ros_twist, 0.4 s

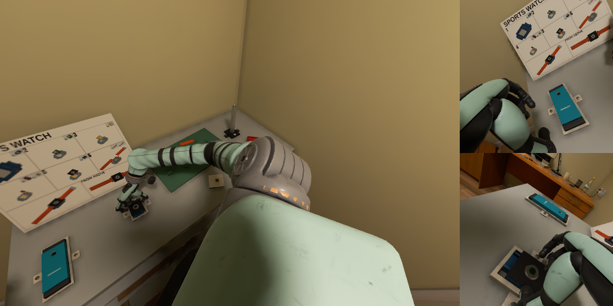R 470 -176 822, -24 12 -96, 47 88 0, 32, tips 13 9 92, 13 70 92, 5 37 57. L 467 146 973, -7 -24 -97, -96 28 0, 22, tips 13 -15 91, 13 -63 92, 5 -37 62. Base. Head -67 46. Camera 56 -74 1440, 23 -64 -74, -92 -39 6

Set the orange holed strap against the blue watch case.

right_twist: {linear: {x: -0.004, y: -0.080, z: 0.085}, angular: {x: 0.00, y: 0.03, z: -0.38}}
right_gripper: {position: 0.032}
right_thumb: {thumb_x: 0.000, thumb_y: 0.000, thumb_z: 0.000}
right_index: {index_x: -0.003, index_y: 0.000, index_z: 0.000}
right_middle: {middle_x: 0.000, middle_y: -0.004, middle_z: 0.009}
left_twist: {linear: {x: 0.000, y: 0.001, z: 0.000}, angular: {x: 0.00, y: 0.00, z: 0.00}}
left_gripper: {position: 0.023}
left_thumb: {thumb_x: 0.000, thumb_y: 0.000, thumb_z: 0.000}
left_index: {index_x: 0.000, index_y: 0.000, index_z: 0.000}
left_middle: {middle_x: 0.000, middle_y: 0.000, middle_z: 0.000}
cmd_vel: {linear: {x: 0.000, y: 0.000}, angular: {z: 0.000}}
head: {pan: 0.00, tilt: 0.00}
